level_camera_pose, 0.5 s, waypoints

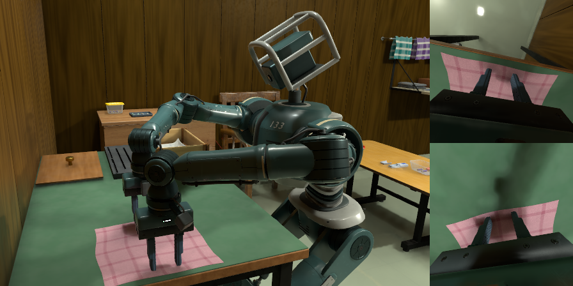R -174 439 858, 0 100 0, 94 0 35, 43. L -96 437 654, 0 100 1, -94 1 -35, 43. Base. Camera 458, 0 26 97, 100 -2 0
R457610464500600500594500535043 L476609414500600501406501465043 B500500500

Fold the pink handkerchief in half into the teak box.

R455610464500600500594500535043 L475609414
